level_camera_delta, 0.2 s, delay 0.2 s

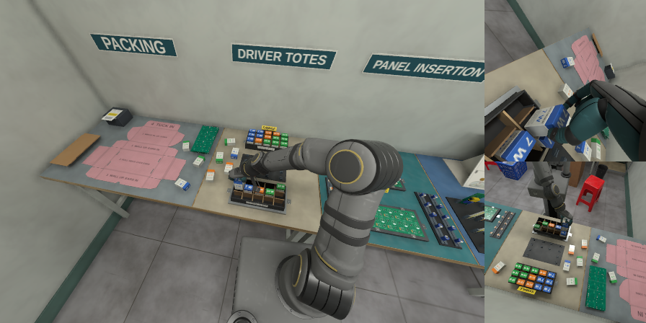R -19 639 402, 9 97 22, -98 5 22, 21, tips 12 15 104, 13 61 105, 6 37 55. Base. Camera 752, 0 78 62, 100 0 0

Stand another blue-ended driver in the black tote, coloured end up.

R500544500500500500485t501507499i501494499m500501498 B500500500
